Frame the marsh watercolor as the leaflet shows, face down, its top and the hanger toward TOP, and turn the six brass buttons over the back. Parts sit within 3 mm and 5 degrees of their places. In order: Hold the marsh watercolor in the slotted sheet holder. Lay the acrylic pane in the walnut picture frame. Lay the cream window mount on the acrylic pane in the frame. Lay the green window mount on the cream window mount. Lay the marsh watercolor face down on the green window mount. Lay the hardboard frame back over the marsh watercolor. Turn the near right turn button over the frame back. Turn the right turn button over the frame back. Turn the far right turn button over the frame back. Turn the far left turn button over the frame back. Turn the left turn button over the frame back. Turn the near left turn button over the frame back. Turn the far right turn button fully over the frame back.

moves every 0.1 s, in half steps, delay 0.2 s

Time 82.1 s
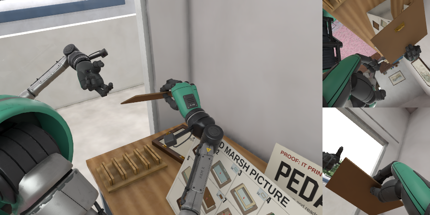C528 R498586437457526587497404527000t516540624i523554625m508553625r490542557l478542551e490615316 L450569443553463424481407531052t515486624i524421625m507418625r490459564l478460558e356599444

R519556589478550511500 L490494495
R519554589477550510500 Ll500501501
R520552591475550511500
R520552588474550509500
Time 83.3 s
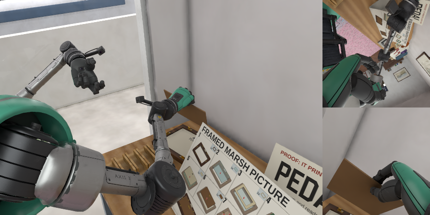C528 R515622489530572562557434549000t516540624i523554625m508553625r490543556l478542551e491607358 L446567441549463421482407533051t515486624i524421625m506420625r490459566l478461560e355599444

R503546513493510501500
R501524502
hold
R499502498
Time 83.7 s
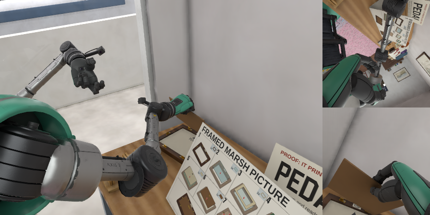C528 R517634494535578552564440548000t516540624i523554625m508553625r490543556l478542551e481605372 L446567441549463421482407533051t515486624i524421625m506420625r490459566l478461560e355599444

Rt501525489i498488495m497487493
hold
hold
R500498500m503489494
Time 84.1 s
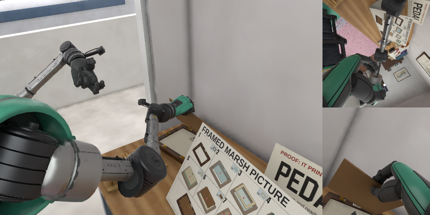C528 R517635494535578552564440548000t516540624i524554625m506553625r490543556l478542551e481606372 L446566441549463421482407533051t515486624i524421625m506420625r490459566l478461560e355599444

R500498500499500498500
R497498500497500497500
R494500500492502491500m498487493
R493502498487504485500e496490511
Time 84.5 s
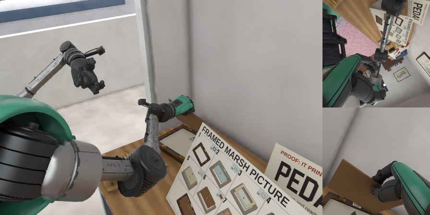C528 R517635494536578551563440548000t516540624i525554625m508553625r490543556l478542551e481606372 L446566441549463421482407533051t515486624i524421625m506420625r490459566l478461560e355599444

R493504498484504482500
R493504498483504480500
R492504499486504483500
R492502499490502488500
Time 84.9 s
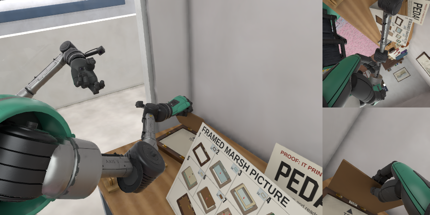C528 R516635494543578545559438551000t516540624i525554625m504553625r490543556l478542551e480604374 L446566441549463421482407533051t515486624i524421625m506420625r490459566l478461560e355599444

R497500497493502492500
R499498498
hold
hold
